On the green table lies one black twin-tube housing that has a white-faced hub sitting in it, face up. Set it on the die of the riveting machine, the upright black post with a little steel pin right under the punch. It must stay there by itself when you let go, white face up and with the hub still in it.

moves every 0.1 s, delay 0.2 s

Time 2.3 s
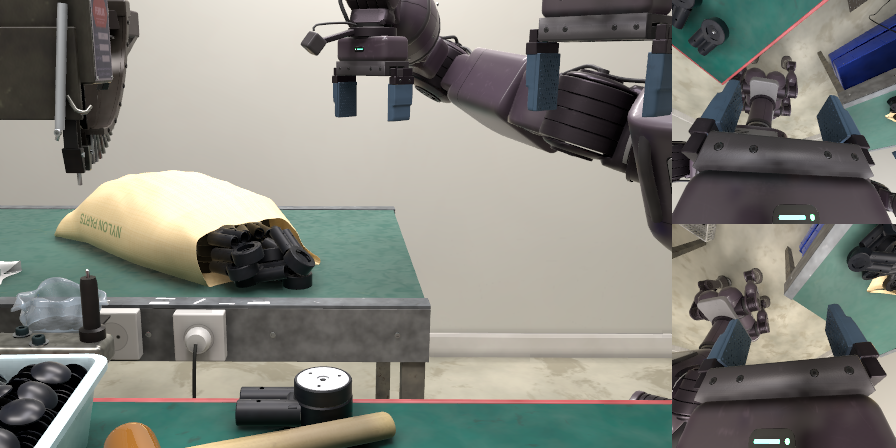C513 R513519505500600501430500572094e549503577 L556511404499600500430499571094e616478342

hold
R498501493499496500500
R495503482498489501500
R492506469497481502500
R490508459496475503500
R488510450495470503500e462494475
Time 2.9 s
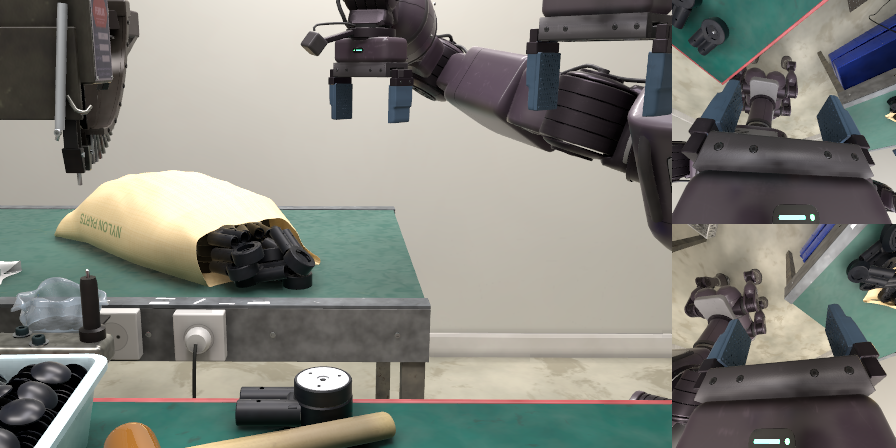C513 R511521498499600498420501560094e543502574 L556511404499600500430500571094e616478342

R486512444494466502500e458492468
R485514441494463502500e459489465
R486516440494463502500e461488462
R487518441494463501500e464488459
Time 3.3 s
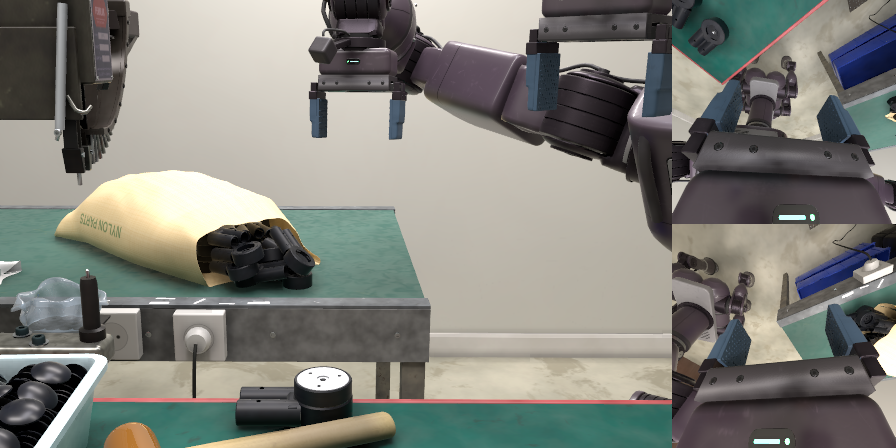C513 R505526475499599490401501516094e526498562 L556511404499600500430500571094e616478342

R487520441494464499500
R487523441494464498500
R487523443494464498500
R488524445494465498500
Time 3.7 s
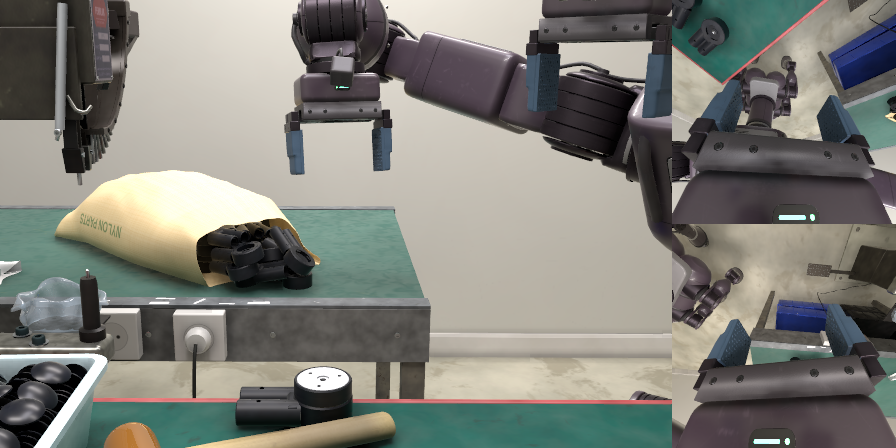C513 R500534450508598483407501463094e511493543 L556511404500600500430500571094e616478342

R488526445495465497500e474500443
R488529445496466496500e477503440
R488529446496466496500
R489530449497467496500
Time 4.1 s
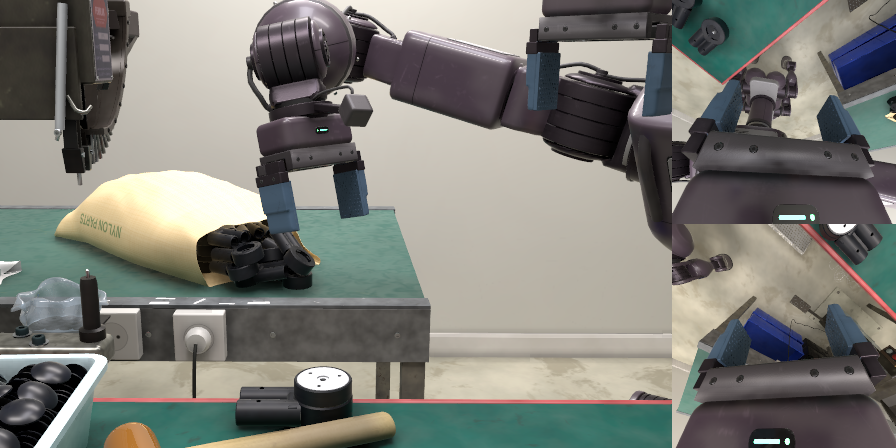C513 R494545427522596484438501422094e500494519 L556511404499600500430500571094e616478342

R489529451498468496500
R490527457498472496500
R491524463499477496500e498517448
R493519473499482497500
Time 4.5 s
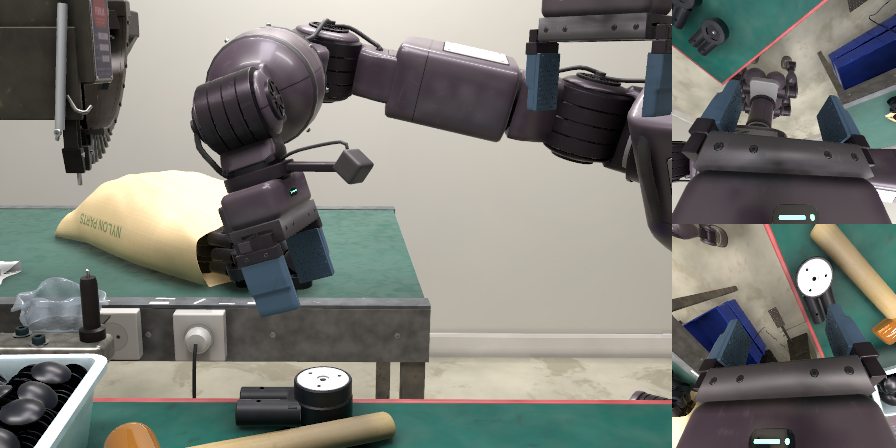C513 R490557407534594494480501402094e494501492 L556511404499600500430500571094e616478342

R495513480499487498500
R497508489499492499500
hold
R499501499
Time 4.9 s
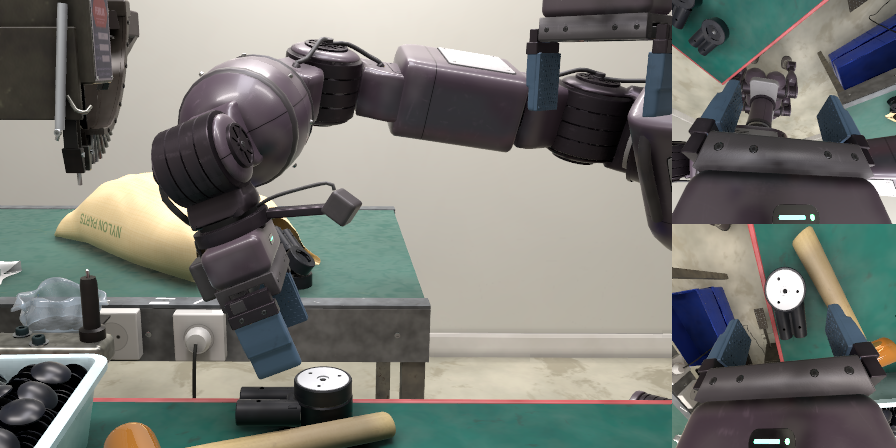C513 R488563397538593500501500400094e495506478 L556510404499600500430500571094e616478342

hold
R500500500500500500475
R501507501501501500500
R501517501501502501500
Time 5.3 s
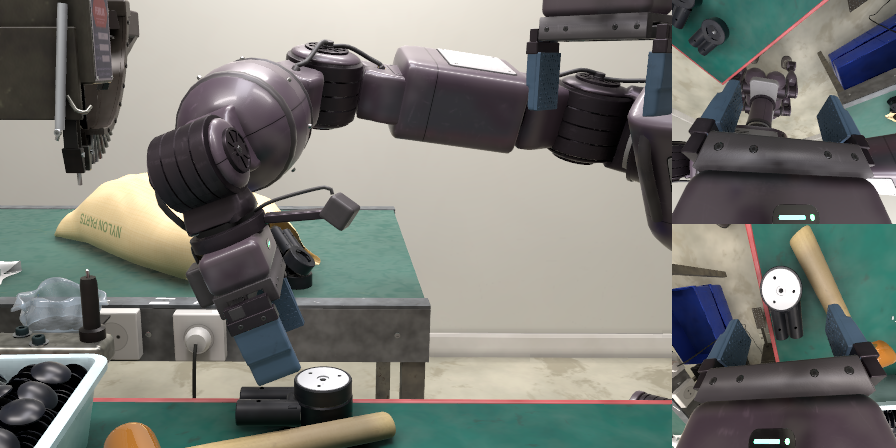C513 R487563397538593500501500400094e495507478 L556510404499600500430500571094e616478342

R501523500
R501523499500501500500
R500521500e500506497
R500518500
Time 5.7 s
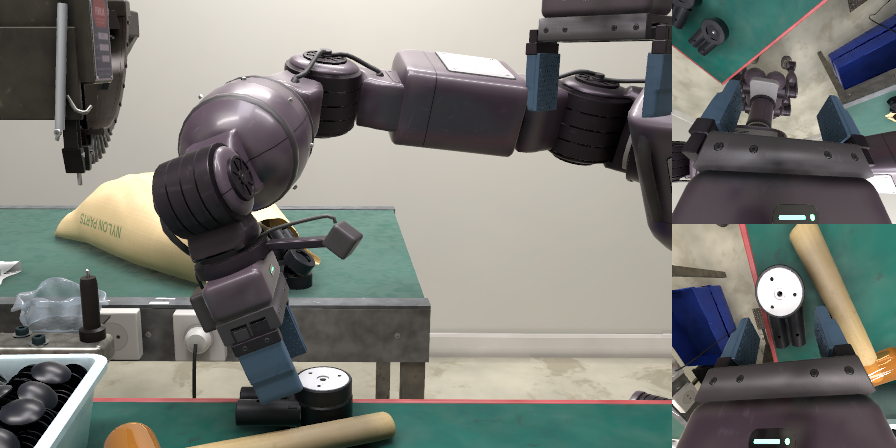C513 R488572397537593500499501400069e494511478 L556511404500600500430500571094e616478342

R500512500
hold
R500502500
R500500500500500500460
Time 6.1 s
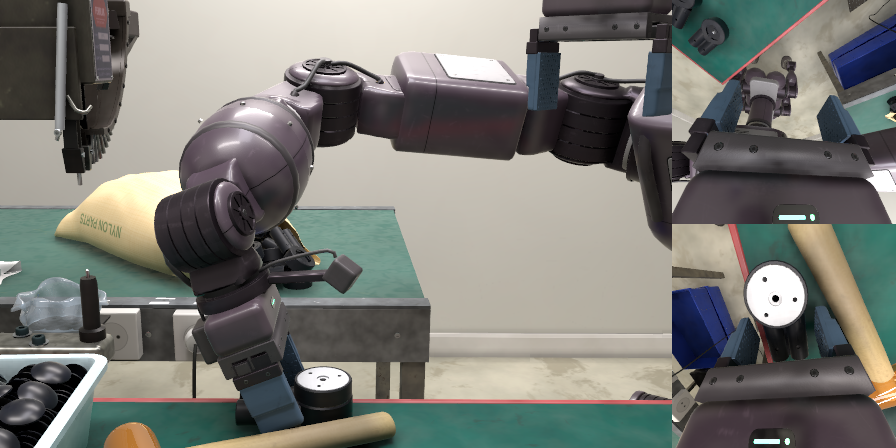C513 R488577397537593500499501400069e494512477 L556511404499600500430500571094e616478342

R500500500500500500460
R500500500500500500460
R500500500500500500460
R500499500500500500460
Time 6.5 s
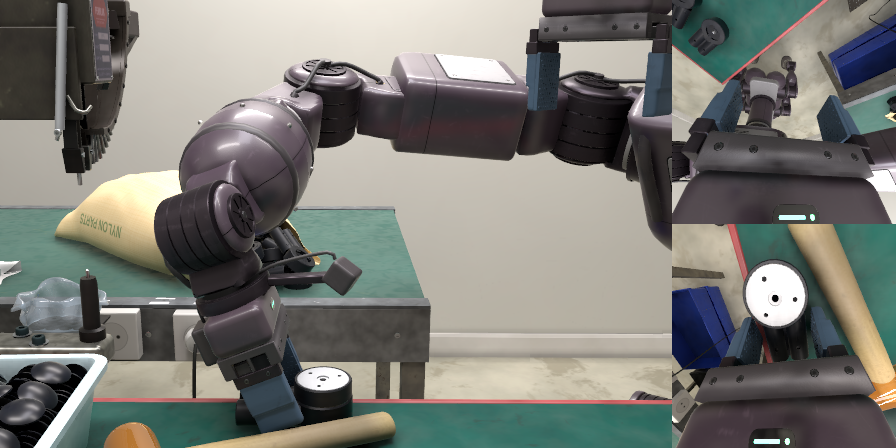C513 R488577397537593500499500400047e494512477 L556511404499600500430500571094e616478342

R500499500500500500490
R500500500500500500490
R500496500500500500490
R500491500
R500481500
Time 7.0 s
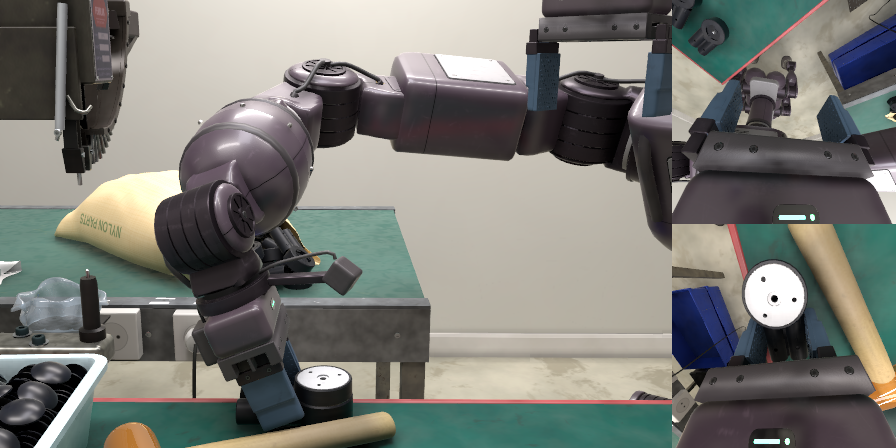C513 R488577397537593500499501400047e494512477 L556511404499600500430500571094e616478342

R500473500
R500476500
hold
R500499500
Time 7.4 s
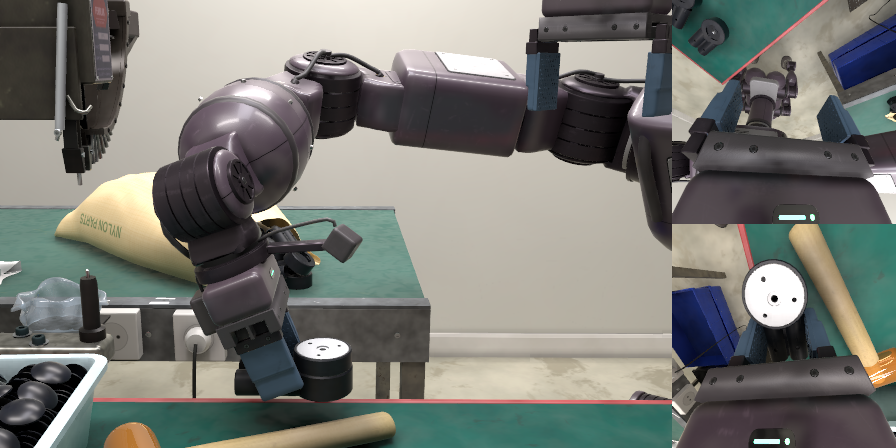C513 R488567397537593500499500400047e495508478 L556510404499600500430500571094e616478342

hold
hold
R498497501500505500500
R495495502500512500500e500492508
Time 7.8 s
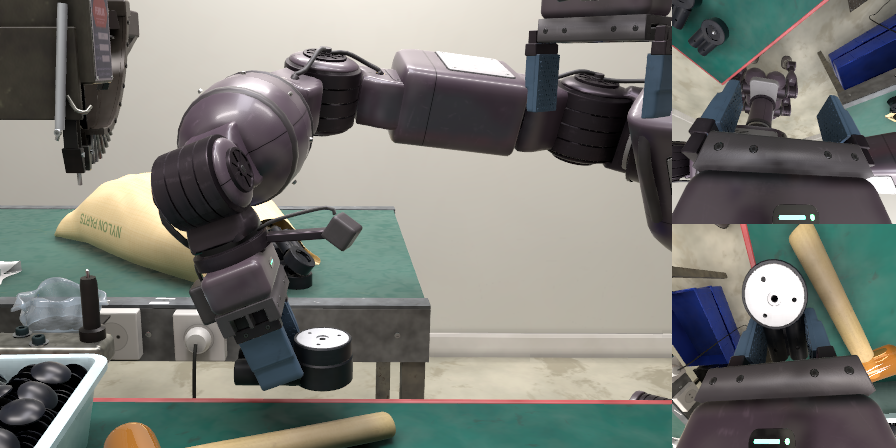C513 R488567397537593500499501400047e494508478 L556511404499600500430500571094e616478342

R492492503500520500500
R490488504500527500500
R487487506500532500500
R484486507499535500500
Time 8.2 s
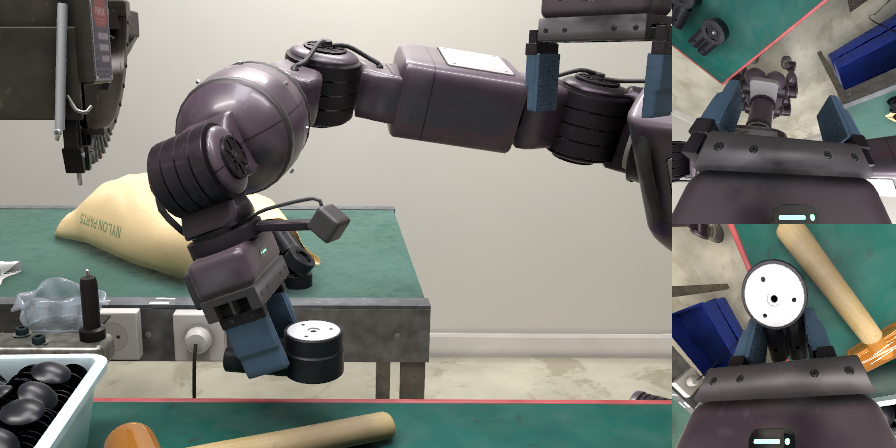C513 R485564398536593490472501404047e494505483 L556511404499600500430499571094e616478342

R482488508499537500500e501488525
R479490509500537500500e502488524
R477493511500537500500e502490522
R475498513500538500500e502493522
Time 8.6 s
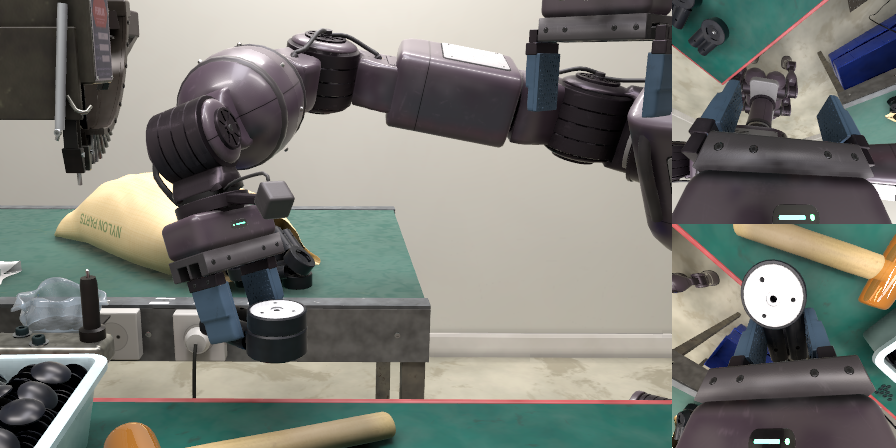C513 R477558402525593473427500432047e494501494 L556510404499600500430499571094e616478342

R472499514499538500500e502493519
R472499515500538500500
R473499515500538500500
R474499514500537500500
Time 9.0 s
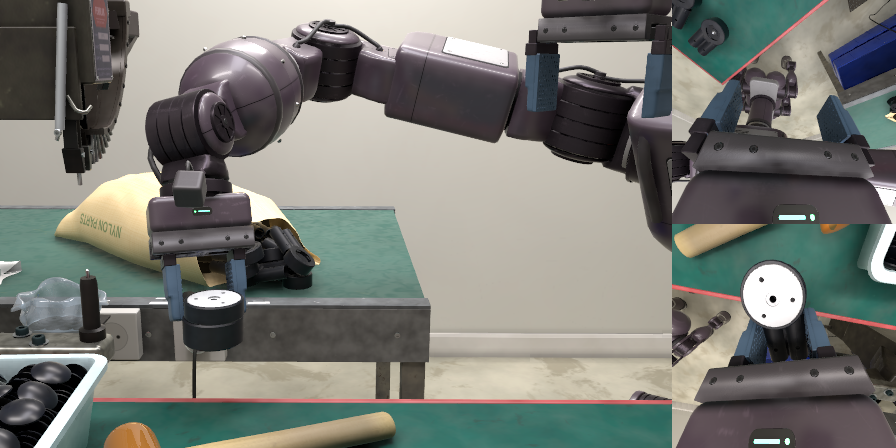C513 R466558408507593464402500481047e495498502 L556510404499600500430500571094e616478342

R475499514500537500500
R476497513500538501500e503491505
R477497514500538501500e503491503
R477496514499538500500e502492500
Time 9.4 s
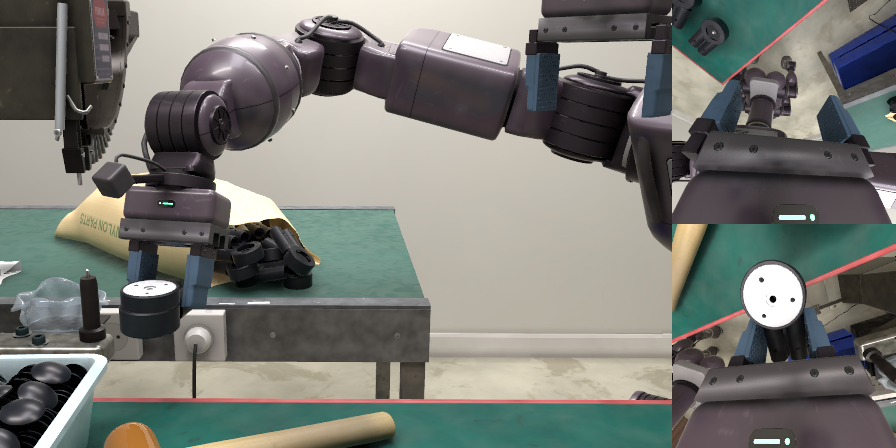C513 R455558414486593466407500536047e496496506 L556511404500600500430500571094e616478342

R478498515499538500500
R478498514500538500500
R479498514500537500500
R480497514500537500500
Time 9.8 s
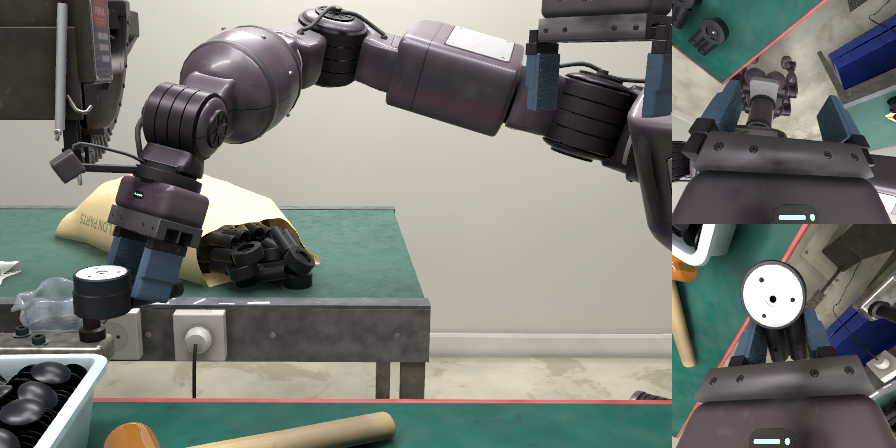C513 R446557420470593478440500580047e497494505 L556511404500600500430500571094e616478342

R481499513500534500500e500496487
R484500511500529501500
R488499509500522501500
R491499507500516500500
